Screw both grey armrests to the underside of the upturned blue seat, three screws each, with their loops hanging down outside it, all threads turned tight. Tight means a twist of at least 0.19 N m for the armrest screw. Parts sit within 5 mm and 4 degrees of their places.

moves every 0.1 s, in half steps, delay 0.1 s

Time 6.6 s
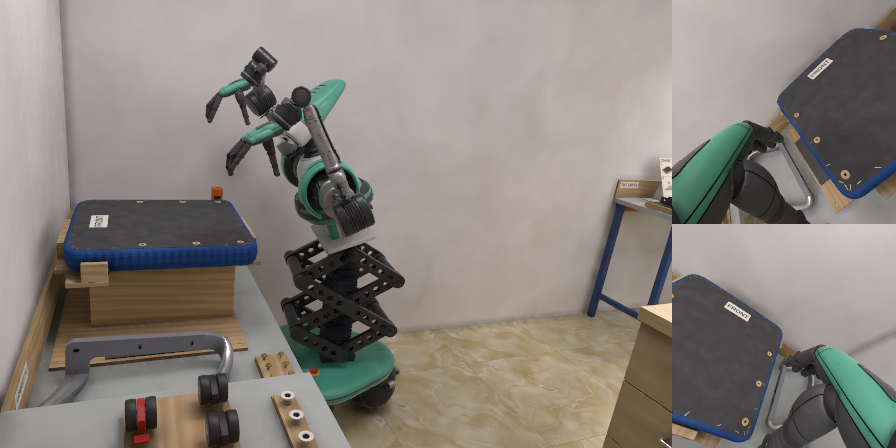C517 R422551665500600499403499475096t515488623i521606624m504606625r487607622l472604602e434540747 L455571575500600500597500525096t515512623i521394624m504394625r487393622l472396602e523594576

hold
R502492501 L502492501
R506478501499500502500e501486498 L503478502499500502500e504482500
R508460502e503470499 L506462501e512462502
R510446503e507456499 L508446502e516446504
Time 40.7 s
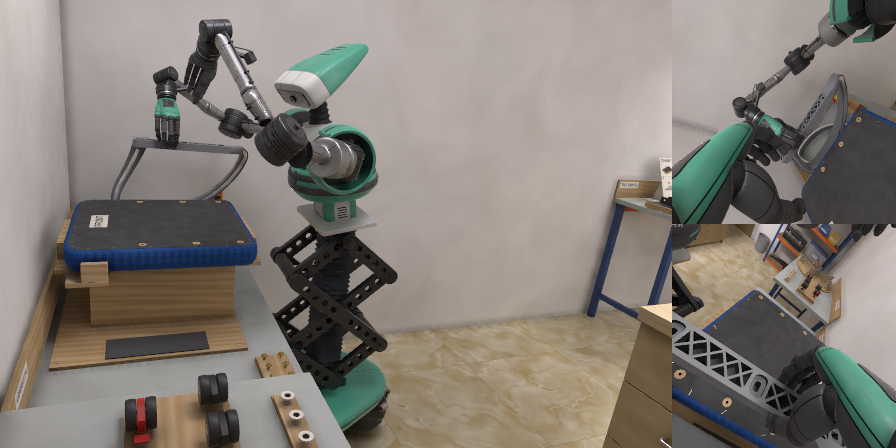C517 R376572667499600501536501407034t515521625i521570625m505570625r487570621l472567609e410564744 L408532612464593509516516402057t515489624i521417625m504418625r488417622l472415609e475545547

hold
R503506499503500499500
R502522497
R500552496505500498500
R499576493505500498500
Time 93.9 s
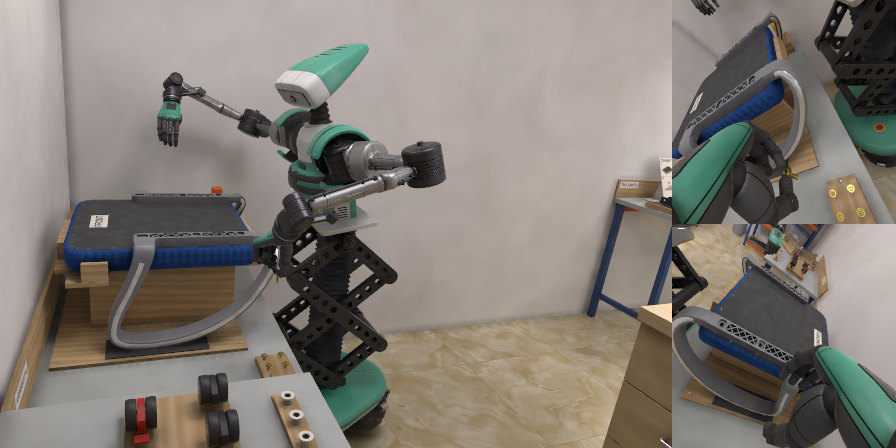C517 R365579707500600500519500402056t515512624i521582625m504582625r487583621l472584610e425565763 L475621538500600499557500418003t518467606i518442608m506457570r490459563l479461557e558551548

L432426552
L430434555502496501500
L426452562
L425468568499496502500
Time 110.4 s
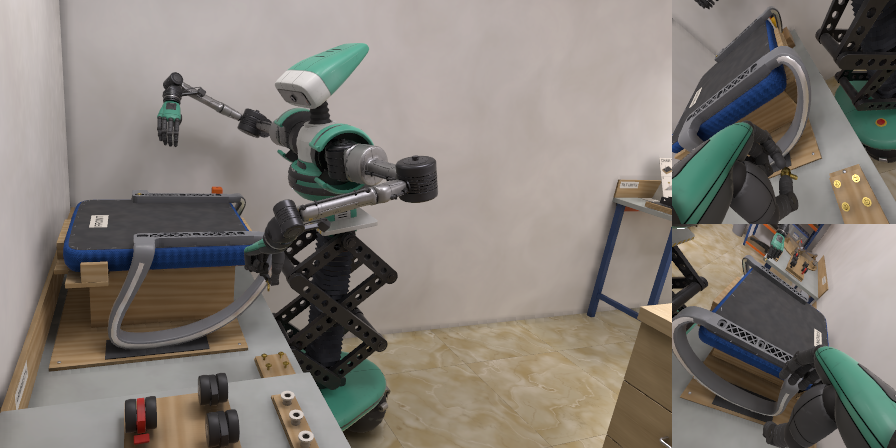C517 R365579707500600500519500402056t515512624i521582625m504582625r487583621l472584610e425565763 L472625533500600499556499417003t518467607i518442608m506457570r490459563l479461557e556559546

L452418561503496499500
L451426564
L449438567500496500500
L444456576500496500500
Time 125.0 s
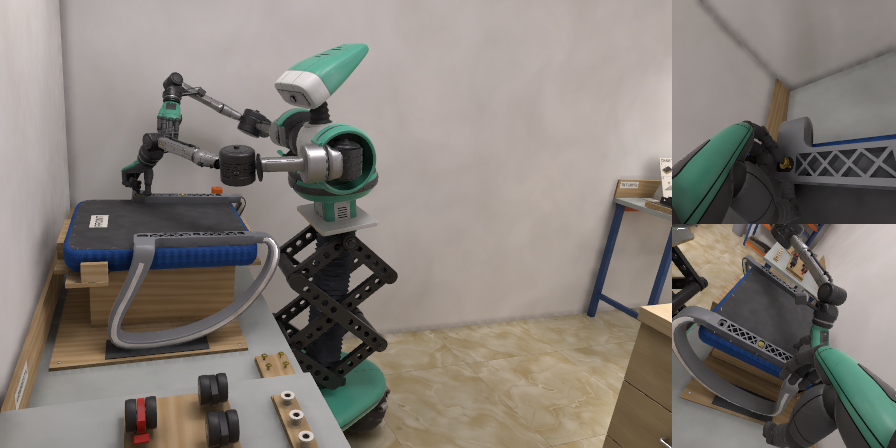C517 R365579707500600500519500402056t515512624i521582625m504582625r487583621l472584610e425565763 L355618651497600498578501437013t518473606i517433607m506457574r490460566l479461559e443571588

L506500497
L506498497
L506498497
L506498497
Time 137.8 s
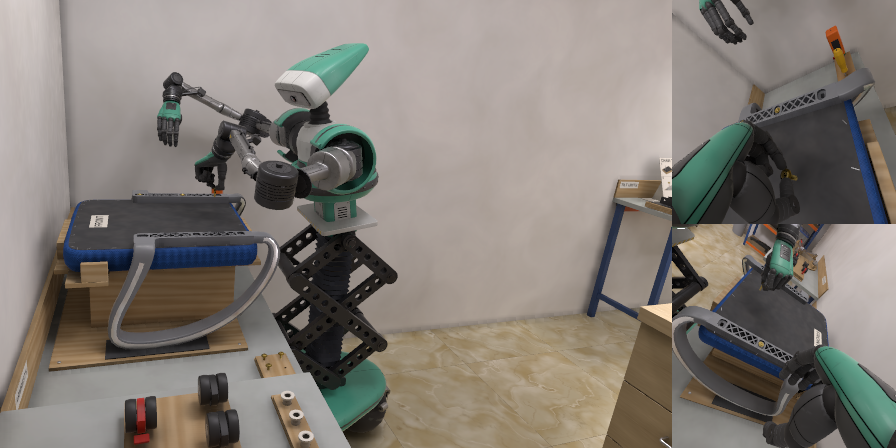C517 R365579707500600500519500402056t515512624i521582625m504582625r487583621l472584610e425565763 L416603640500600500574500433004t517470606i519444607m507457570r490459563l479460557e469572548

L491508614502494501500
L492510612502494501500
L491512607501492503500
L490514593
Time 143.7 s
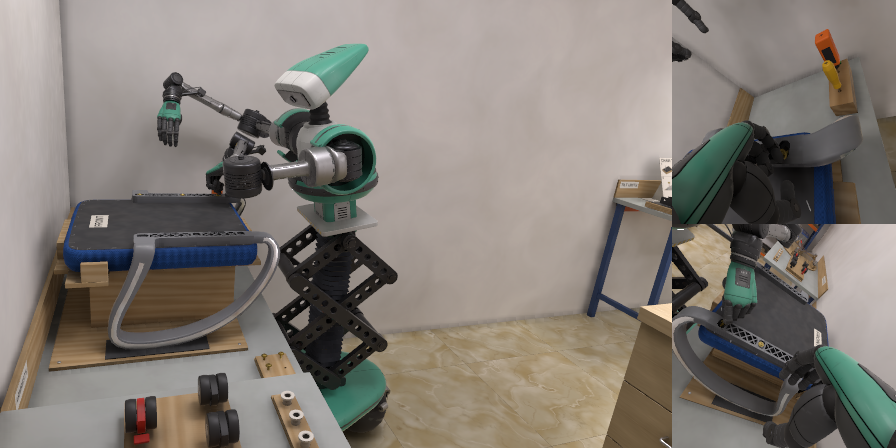C517 R365579707500600500519500402056t515512624i521582625m504582625r487583621l472584610e425565763 L417618670502600496578496437013t517473606i518433608m507457574r490460566l479461560e449575572

L496502507
L497502510
L498500508
L498498508
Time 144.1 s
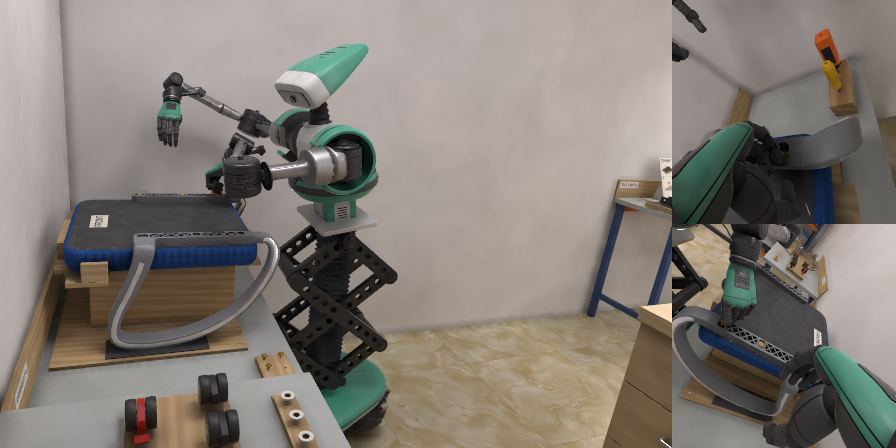C517 R365579707500600500519500402056t515512624i521582625m504582625r487583621l472584610e425565763 L416618671502600496578496437013t517473606i518434607m507457574r490460566l479461560e449575573

L498498508i499499501
L498500508
L496500507
L496500507
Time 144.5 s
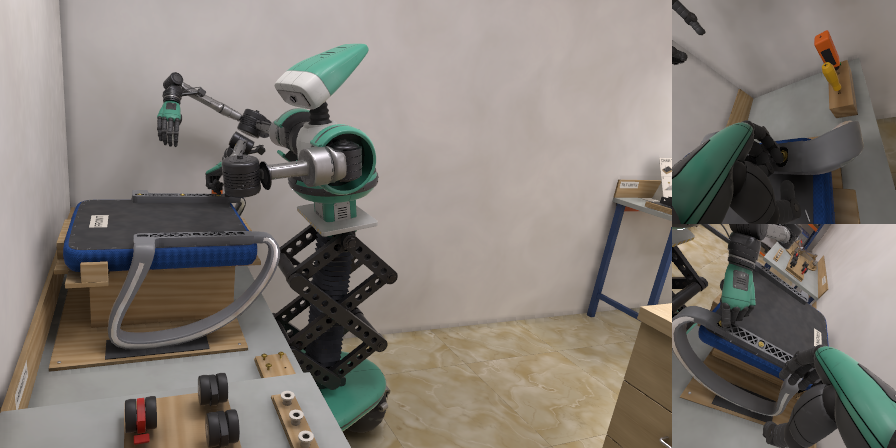C517 R365579707500600500519500402056t515512624i521582625m504582625r487583621l472584610e425565763 L416618673502600496578496437013t517473606i517434608m507457574r490460566l479461560e448575575

L498500508
L500500509
L499500506
L499500506
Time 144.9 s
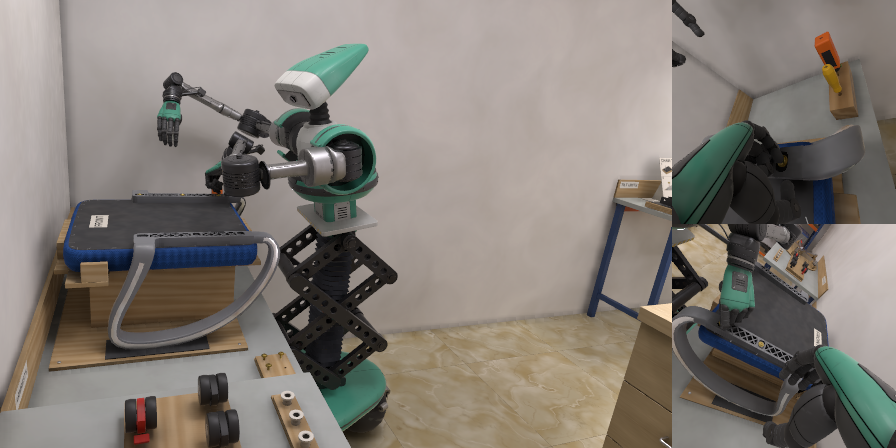C517 R365579707500600500519500402056t515512624i521582625m504582625r487583621l472584610e425565763 L415618674502600496578496437013t517473606i517434608m507457574r490460566l479461560e448575576

hold
hold
hold
L500490500e500488500
L501478498
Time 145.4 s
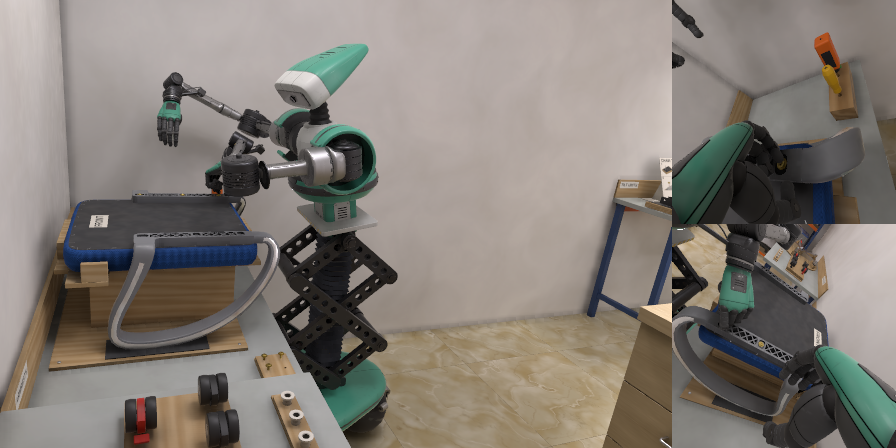C517 R365579707500600500519500402056t515512624i521582625m504582625r487583621l472584610e425565763 L415618675502600496578496437013t517473606i517434608m507457574r490460566l479461560e447575577

L499462493
L503454483500502500500
L501454457
R500498500 L504462431502504501500
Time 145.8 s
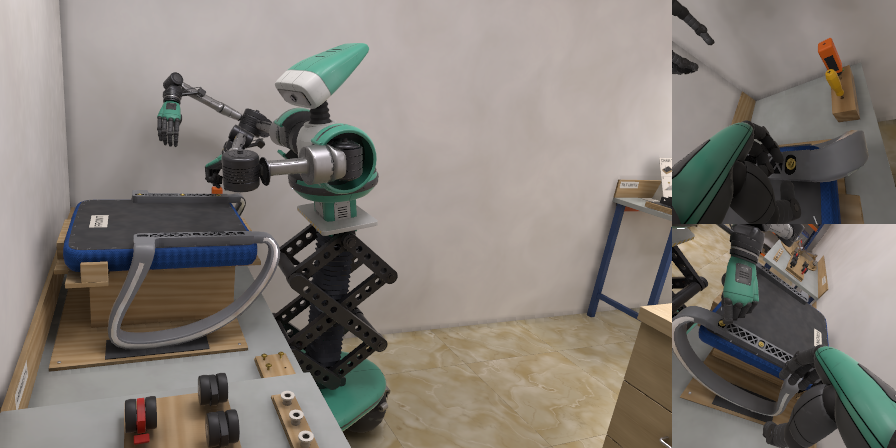C517 R365579707500600500519500402056t515512624i521582625m504582625r487583621l472584610e425564763 L415611673502600496578496437013t517473606i517433608m507457574r490460566l479461560e448571576

L504476406502508501500
L506486391502510501500e565500404
L505490384503508499500
L505488384503508499500
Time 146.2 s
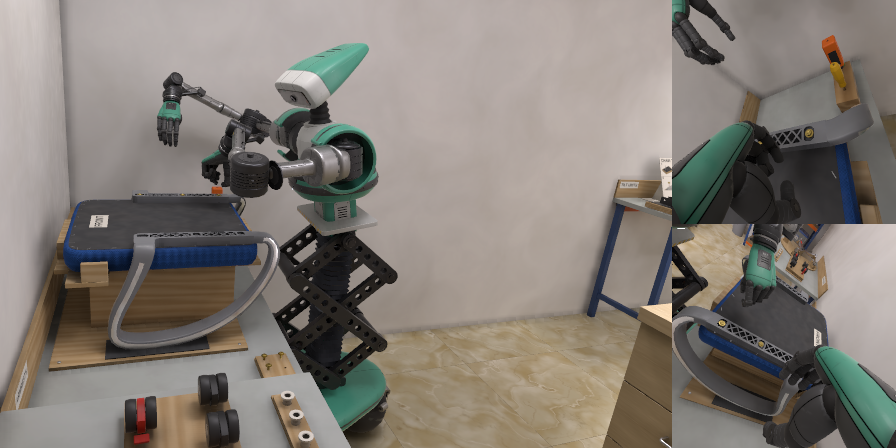C517 R365579707500600500519500402056t515512624i521582625m504582625r487583621l472584610e425565763 L416606652500600498574498433013t517473606i517433608m507457574r490460566l479461560e462571555

L504488386503510499500
L506490387502510501500
L511492387500508500500
L516494390500508500500e599492450
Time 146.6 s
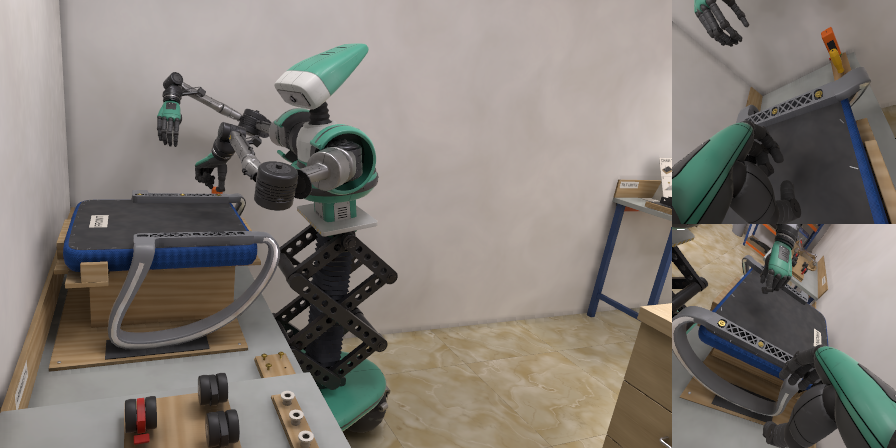C517 R365579707500600500519500402056t515512624i521582625m504582625r487583621l472584610e425565763 L417604632499600500570500429013t517473606i517433608m507457574r490460566l479461560e476572543

L522496391501508498500e600488460
L530498393501508498500
L536498394501506498500
L541500394498506499500
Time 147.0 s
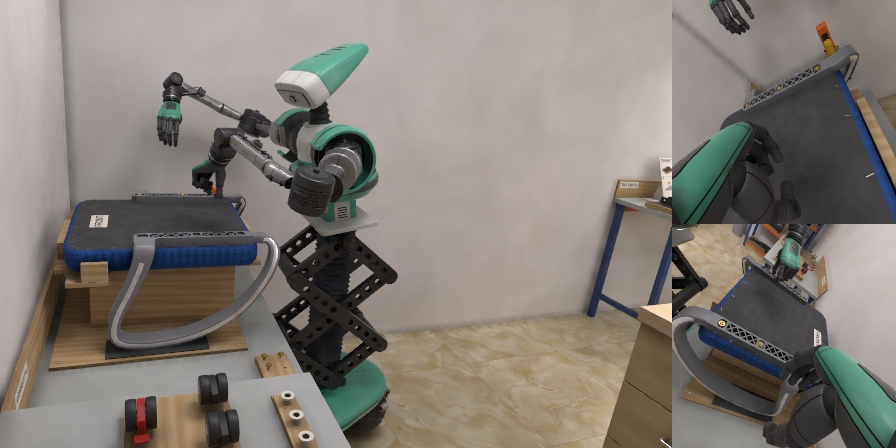C517 R365579707500600500519500402056t515512624i521582625m504582625r487583621l472584610e425565763 L422603609499600500567501425013t517473606i517433608m507457574r490460566l479461560e498571534

L546500397498506499500
L552502403499508497500
L561504411501506498500
L571506414500504500500
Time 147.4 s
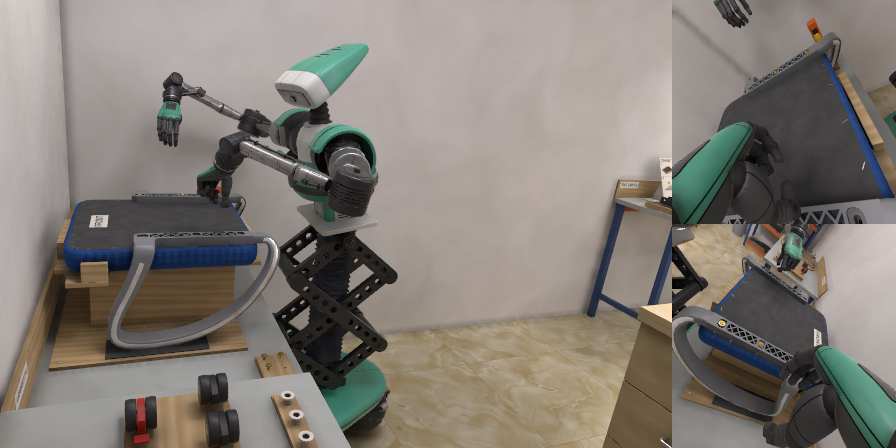C517 R365579707500600500519500402056t515512624i521582625m504582625r487583621l472584610e425565763 L431603588499600500564501423013t517473606i517433608m507457574r490460566l479461560e520567533

L578508418500504500500
L580508419
L579508420499504497500e589472538
L579508420499504497500e576480540
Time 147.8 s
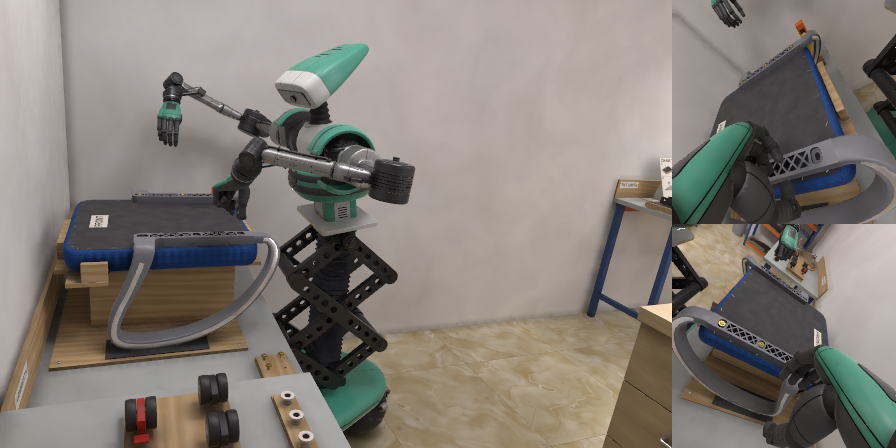C517 R365579707500600500519500402056t515512624i521582625m504582625r487583621l472584610e425565763 L447604571498600500562501421013t517473606i517433608m507457574r490460566l479461560e542560538

L576514421501504498500
L571526423501504498500
L559544427
L547564432
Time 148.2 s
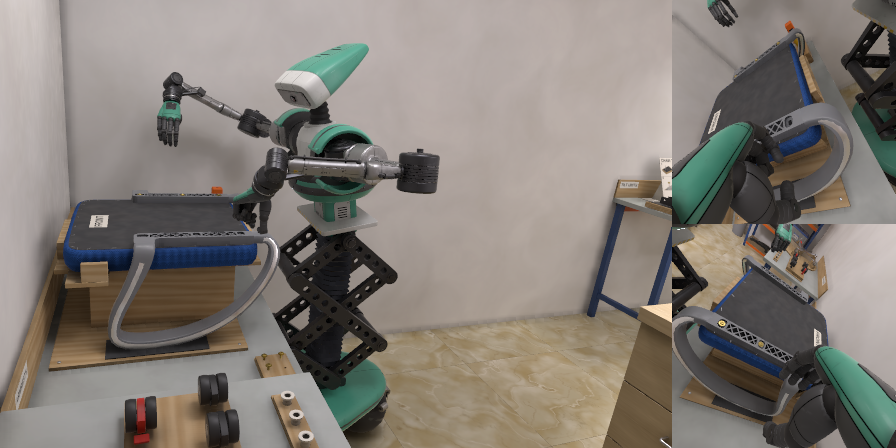C517 R365579707500600500519500402056t515512624i521582625m504582625r487583621l472584610e425565763 L463607554499600500560501420013t517473606i517433608m507457574r490460566l479461560e557555547

L533580436
L528590438500502500500
L527594439
L526596441
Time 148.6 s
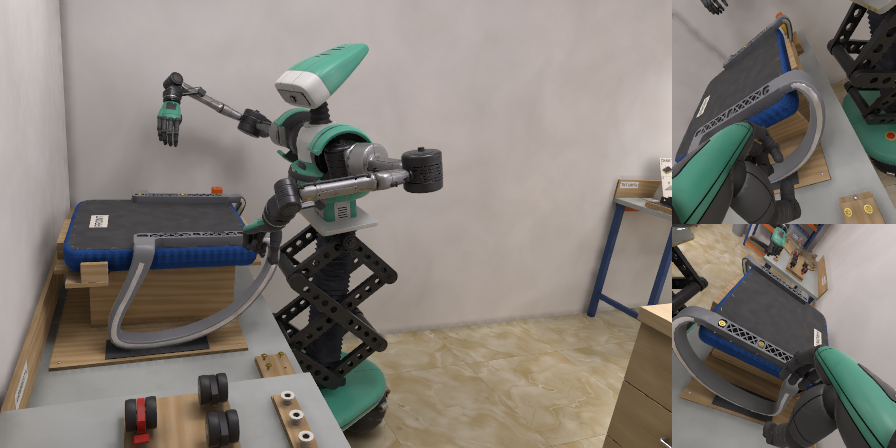C517 R365579707500600500519500402056t515512624i521582625m504582625r487583621l472584610e425565763 L472625539499600501559501419013t517473606i517433608m507457574r490460566l479461560e557556547

L522596448
L517600457
L513604464
L509606471
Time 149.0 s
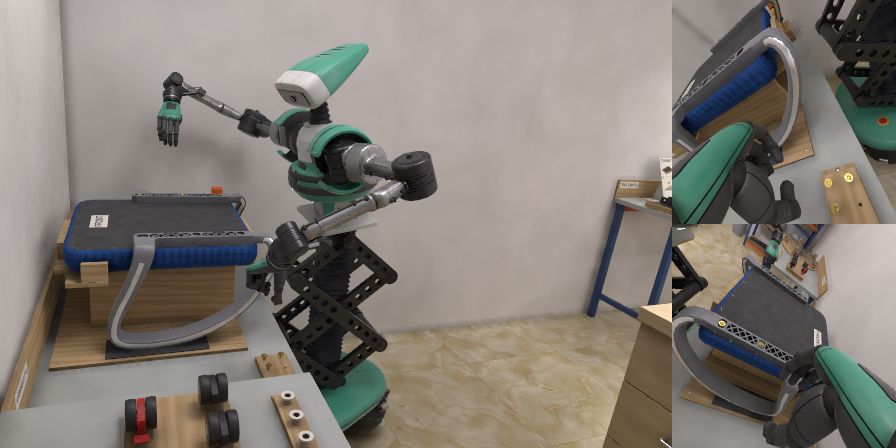C517 R365579707500600500519500402056t515512624i521582625m504582625r487583621l472584610e425565763 L477646529500600500559501419013t517473606i517433608m507457574r490460566l479461560e550559542

L505602478
L504596484499498502500
L503576490
L503556495
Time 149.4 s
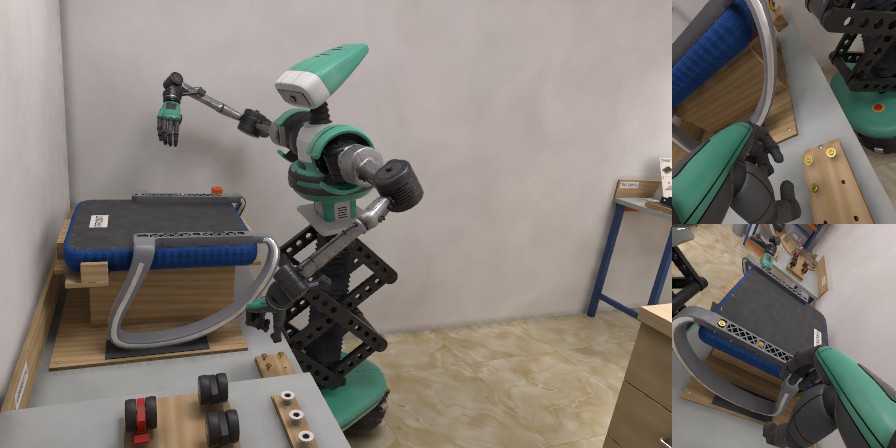C517 R365579707500600500519500402056t515512624i521582625m504582625r487583621l472584610e425565763 L478665525500600500559500419013t517473606i517433608m507457574r490460566l479461560e543564538

L501532498
L500516500
L500504500500500500500
L500500500
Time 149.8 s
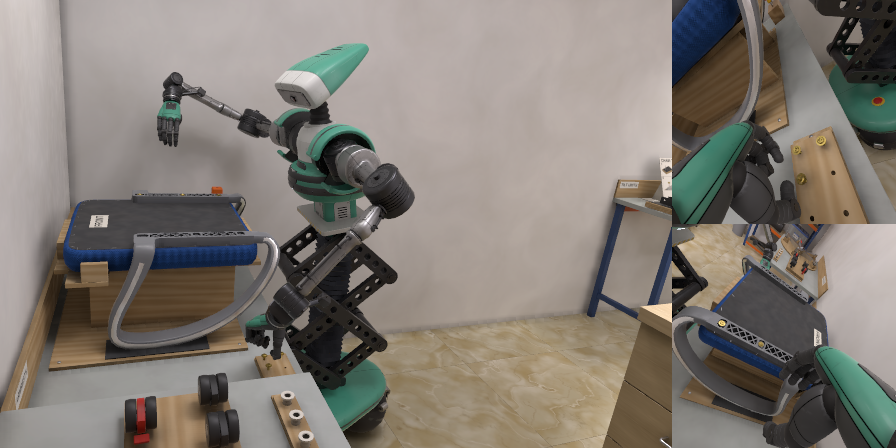C517 R365579707500600500519500402056t515512624i521582625m504582625r487583621l472584610e425565763 L479673524499600500559500419013t517473606i517433608m507457574r490460566l479461560e539567537

L500498500
hold
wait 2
L500508500
L502518501
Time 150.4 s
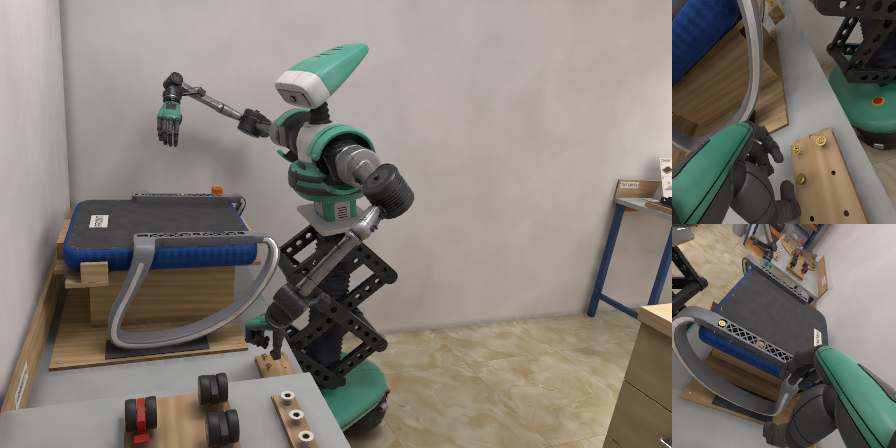C517 R365579707500600500519500402056t515512624i521582625m504582625r487583621l472584610e425565763 L479673524499600500559500419013t517473606i517433608m507457574r490460566l479461560e539567537

L502530501
L502538501
L502536501
L502526501
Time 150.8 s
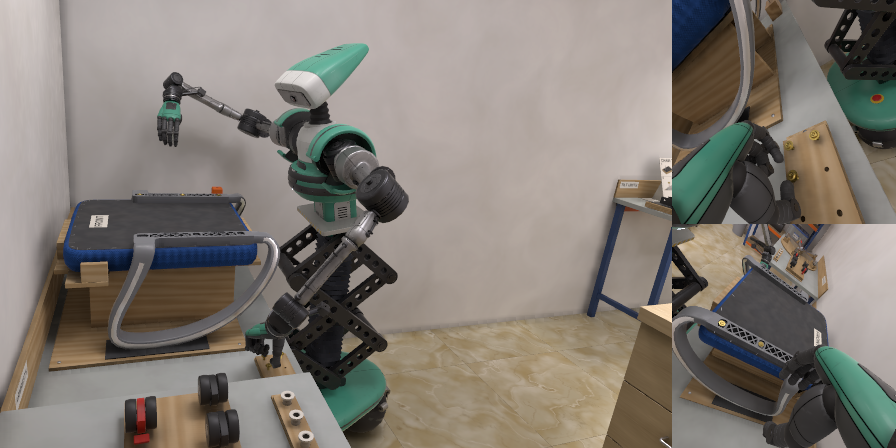C517 R365579707500600500519500402056t515512624i521582625m504582625r487583621l472584610e425565763 L479680524500600500559500419013t517473606i517433608m507457574r490460566l479461560e534571535

L502516501
L499510502
hold
L500500500
